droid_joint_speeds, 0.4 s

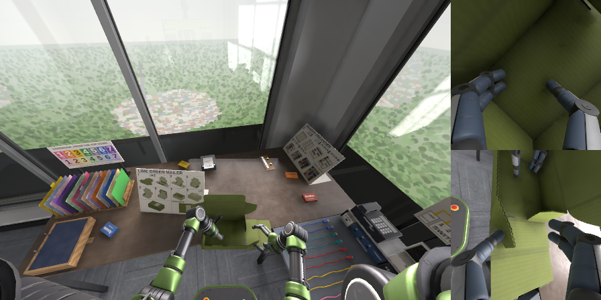R joints 21 -14 96 25 -103 -43, 382 -176 65, 45 63 -63, 82 -2 57, 73, tips 0 -46 146, 12 45 147, -12 44 147. L joints -13 -1 81 40 -92 42, 435 40 22, 25 -23 -94, -77 -63 -5, 66, tips 0 42 145, 12 -41 147, -12 -41 146. Torso joints 763. Base. Camera 112 -2 974, 73 -2 -68, -2 -100 0

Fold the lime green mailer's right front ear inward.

[-0.47, 0.18, -0.12, -0.07, 0.09, -0.01, 0.43, 0.000, 0.000, 0.000, 0.000, 0.000, 0.000, 0.000, 0.000, 0.000, 0.00, 0.00, 0.00, 0.00, 0.00, 0.00, 0.47, 0.000, 0.000, 0.000, 0.000, 0.000, 0.000, 0.000, 0.000, 0.000, 0.000, 0.000, 0.000, 0.000]
